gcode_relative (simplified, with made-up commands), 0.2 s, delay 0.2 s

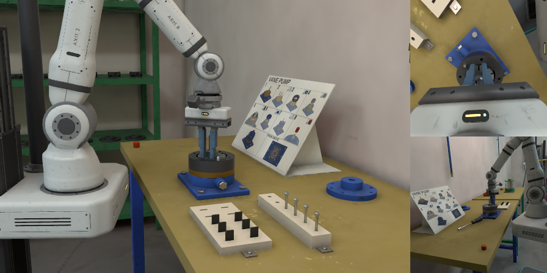R 398 27 99, 0 0 -100, -94 35 0, 15. Base. Camera 352 -1056 368, 3 98 -20, 100 -3 0

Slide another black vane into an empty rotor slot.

G91 G1 X0.1 Y0.0 Z3.8 A0.0 B0.0 C0.0 S19.7
